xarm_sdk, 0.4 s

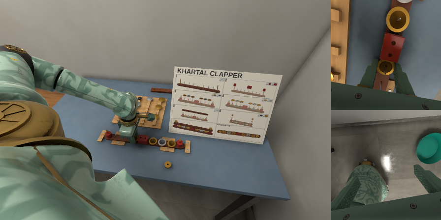R 47 -493 764, -1 0 -100, -72 -69 1, 110. L 292 409 845, 1 1 -100, -82 -57 -1, 32. Base. Head 43 46. Camera 116 55 1401, 51 48 -72, 68 -73 0
right.set_servo_cartesian([47.2, -492.6, 764.3, 179.7, 0.5, -46.2])
right.set_gripper_position(850)
left.set_servo_cartesian([292.0, 409.0, 845.2, -179.3, 0.2, -55.6])
left.set_gripper_position(251)
base.move(0.0, 0.0, 0.0)
head.move(43.1, 45.7)

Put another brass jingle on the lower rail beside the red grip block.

right.set_servo_cartesian([47.1, -492.6, 764.3, 179.7, 0.5, -46.2])
left.set_servo_cartesian([291.6, 409.9, 844.8, -179.3, 0.2, -55.6])
left.set_gripper_position(367)
head.move(43.0, 45.7)
